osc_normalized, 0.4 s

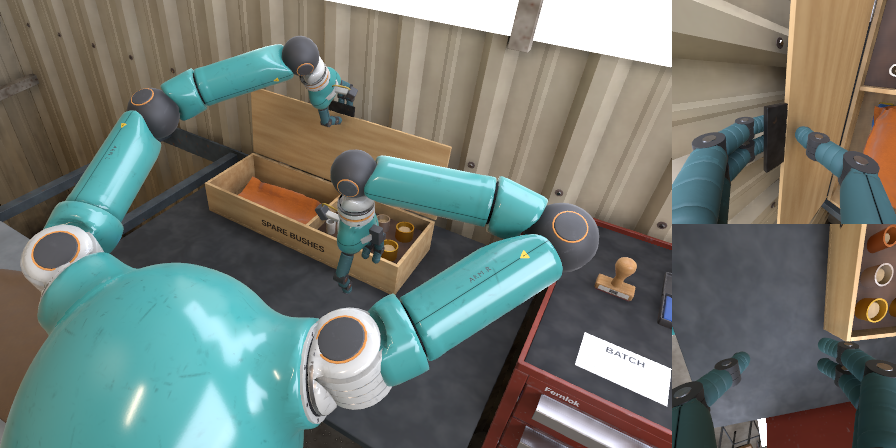R 348 -164 167, 17 -3 -99, 96 -20 17, 69, tips 0 -44 145, 12 42 147, -12 43 147. L 721 13 288, 65 -14 -75, -73 15 -67, 22, tips 0 20 146, 12 -19 147, -12 -19 147. Base. Camera -282 -340 789, 74 26 -62, 35 -94 2

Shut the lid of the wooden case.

[0.000, 0.000, 0.000, 0.000, 0.000, 0.000, -0.10, 0.000, 0.000, 0.000, 0.000, 0.000, 0.000, 0.000, 0.000, 0.000, -0.163, 0.033, -0.002, -0.005, -0.035, 0.001, 0.66, 0.000, 0.000, 0.000, 0.000, 0.000, 0.000, 0.000, 0.000, 0.000, 0.000, 0.000, 0.000]
